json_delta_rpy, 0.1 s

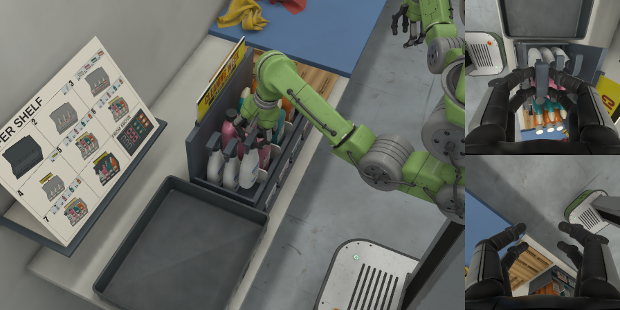R 251 -538 211, 0 0 -100, -70 71 0, 50, tips 18 -33 146, 18 33 147, -18 33 147, -18 -33 146. L 513 126 289, 20 0 -98, 98 -1 20, 14, tips 18 13 146, 18 -17 146, -18 -17 146, -18 14 145. Base. Camera 200 914 1311, 26 -55 -79, -91 -42 0

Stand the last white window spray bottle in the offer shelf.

{"left": {"position": {"x": 0.3, "y": 0.5, "z": 0.4}, "rotation": {"roll": 0.0, "pitch": -0.1, "yaw": -0.2}, "grip": 0.00}}
